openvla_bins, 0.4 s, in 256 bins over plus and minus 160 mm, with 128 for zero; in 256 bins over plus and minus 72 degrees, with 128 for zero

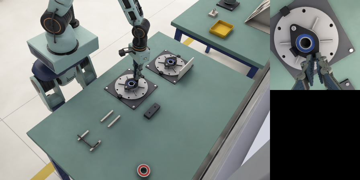R 10 -75 1163, -5 64 77, -54 -66 51, 8. Camera 1769, 5 -64 -77

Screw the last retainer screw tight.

128 128 128 124 185 196 0
